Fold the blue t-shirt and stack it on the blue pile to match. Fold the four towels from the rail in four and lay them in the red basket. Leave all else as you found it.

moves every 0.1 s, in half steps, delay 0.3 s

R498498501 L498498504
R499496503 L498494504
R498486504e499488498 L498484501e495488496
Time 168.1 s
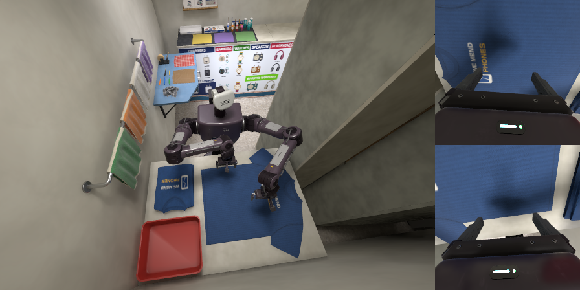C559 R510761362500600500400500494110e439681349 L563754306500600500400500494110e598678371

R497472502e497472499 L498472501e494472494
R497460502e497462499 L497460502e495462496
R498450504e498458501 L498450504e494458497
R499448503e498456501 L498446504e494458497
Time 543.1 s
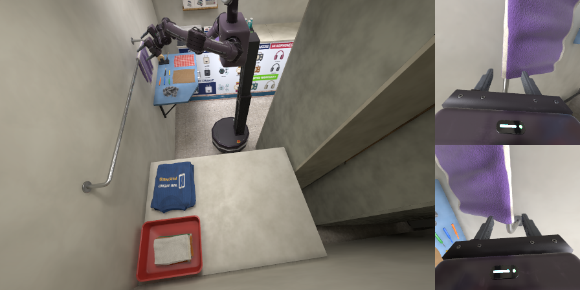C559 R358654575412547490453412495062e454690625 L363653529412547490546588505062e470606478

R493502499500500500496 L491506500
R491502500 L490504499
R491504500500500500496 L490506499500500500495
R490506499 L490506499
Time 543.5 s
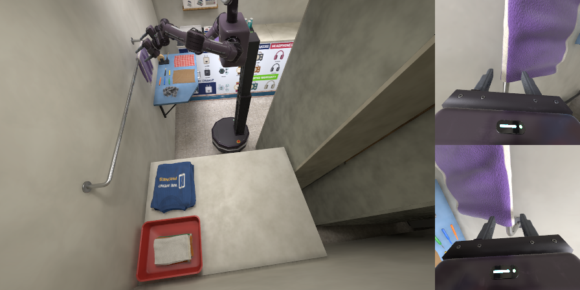C559 R355655575412547490453412495054e454689624 L360655529412547490547588505062e469608479

R488506500500500500496 L490504499
R488504500 L491504500
R490504499498500501496 L493504499
R491506500 L493504499500500500496
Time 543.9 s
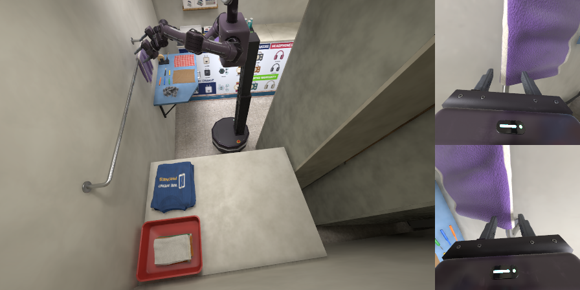C559 R353656574413547490453412494046e454689623 L357657529412547490547588505062e468609480

R491506500501500502496 L494504501
R493504499 L494502501500500500496
R493504499500500500496 L496502500
R494502501 L496502500500500500496
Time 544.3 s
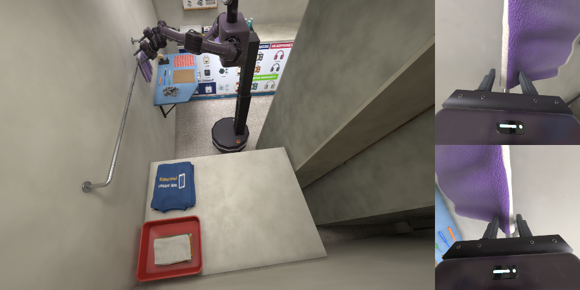C559 R349658574412547490453412495038e454689622 L354658528412547490547588505053e466610481

R496502500500500500496 L497502499
R497502499e499496487 L500502500500500500496
L500500500
L500500500501500502496
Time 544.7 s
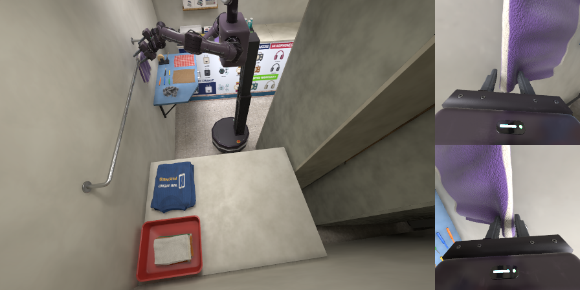C559 R347659574412547490453412495030e453688622 L353659528412547490547588505045e466611482

hold
R498500501 L501500502500500500496
R498500501500500500496
R501500502 L503498501500500500496
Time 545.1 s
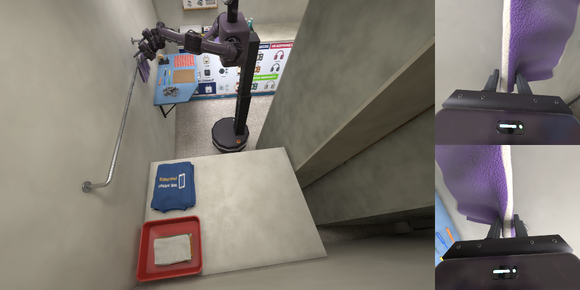C559 R347659574412547490453412494027e454688621 L352659528412547490547588505037e465611482

hold
L503498501500500500496
R501500502500500500496
L503500501500500500496
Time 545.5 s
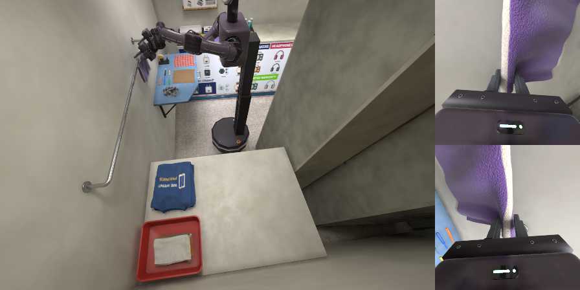C559 R347659574412547490453412494027e454688621 L352660528412547490547588505029e465611482

R500500500498500501496
L503500501500500500496
R501500502500502500500
L503500501500500500496
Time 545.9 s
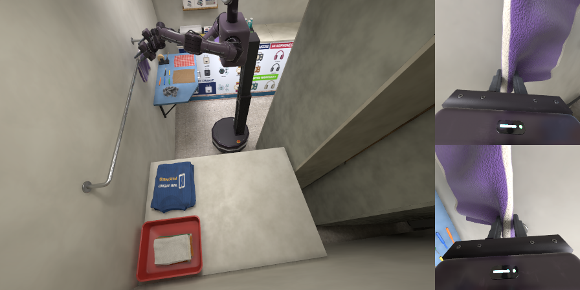C559 R347659574412547490453412494024e454688621 L352659528412547490547588506023e465611482

hold
hold
R503498501 L505498502
R505496502 L510496501
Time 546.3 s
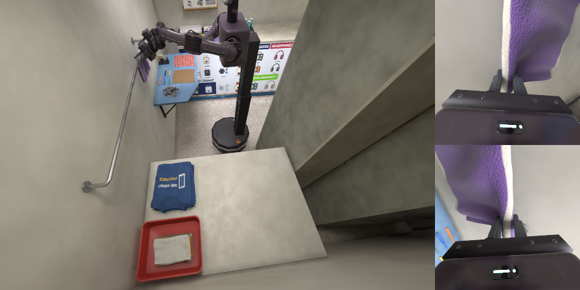C559 R347659574412547490453412494024e454688621 L352659528412547490546588506023e465611482

R510494501 L513494502
R513492502 L515492503
R515492503498500501505 L518492504
R515490503 L520490503
